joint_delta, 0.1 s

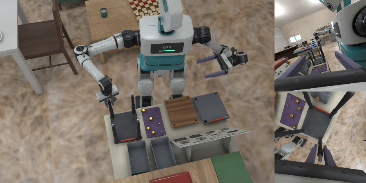R joints 94 73 -86 108 -86 99 11, 407 -378 191, -3 -2 -100, 42 -91 0, 27. L joints -15 32 48 132 -46 92 -56, 264 216 334, 20 -98 -7, -96 -18 -19, 128. Torso joints 337. Base. Camera 1310 -186 1819, -52 -1 -85, 4 100 -3

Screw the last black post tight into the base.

R523501474508497493226500 L500501500500501500501500
